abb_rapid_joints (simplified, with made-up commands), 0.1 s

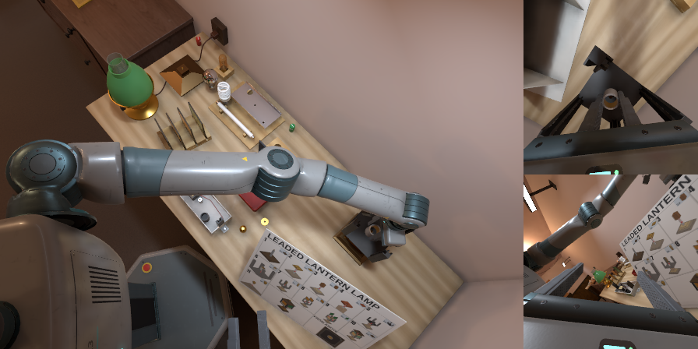R joints -15 17 3 121 -73 76 -15, 366 -85 1033, 13 99 5, 51 -3 -86, 128. L joints 72 0 -73 30 -114 83 -166, 790 69 929, 0 0 -100, 26 96 0, 34. Torso joints 852. Base. Camera 382 -32 1927, 10 33 -94, 98 -22 3
T_ROB_R: MoveAbsJ [-14.9,16.9,3.1,120.9,-73.5,75.9,-15.4], v10, fine, tool0;
T_ROB_R: g_MoveTo 128.0;
T_ROB_L: MoveAbsJ [72.0,-0.1,-72.5,30.5,-114.0,82.7,-166.0], v10, fine, tool0;
T_ROB_L: g_MoveTo 34.5;
Set_torso [852.2];
Set_base [0.0,0.0,0.0];

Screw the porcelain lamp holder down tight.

T_ROB_L: MoveAbsJ [72.1,-0.2,-72.6,30.2,-113.9,82.7,-166.5], v20, fine, tool0;
T_ROB_L: g_MoveTo 29.5;
Set_base [-0.1,0.0,0.0];
